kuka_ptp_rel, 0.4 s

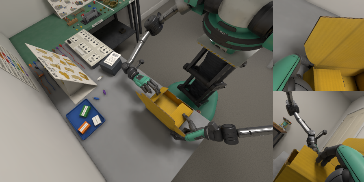R joints 51 34 -57 66 143 -73 -100, 484 -46 883, -11 73 -67, -10 67 74, 67, tips 15 5 124, 24 87 125, 7 88 125, -10 40 66, -21 39 60. L joints 36 66 -54 103 97 -26 51, 498 166 860, -3 -89 -45, -92 -15 37, 93, tips 15 6 124, 24 -102 125, 6 -102 125, -10 -40 66, -21 -39 59. Torso joints 267. Base. Camera 713 237 1559, -20 -45 -87, -81 57 -12

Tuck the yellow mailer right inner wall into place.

R: PTP_REL {A1 1.45, A2 0.64, A3 -2.51, A4 3.93, A5 -5.07, A6 5.02, A7 4.04}
R: GRIP(50.3)
R: SET_thumb({thumb_x 0.1, thumb_y 9.4, thumb_z 0.0})
R: SET_index({index_x 0.0, index_y -4.7, index_z 1.0})
R: SET_middle({middle_x 0.0, middle_y -5.0, middle_z -0.1})
R: SET_ring({ring_x 0.0, ring_y -0.1, ring_z -1.7})
R: SET_little({little_x -0.2, little_y 0.0, little_z -2.1})
L: GRIP(90.9)
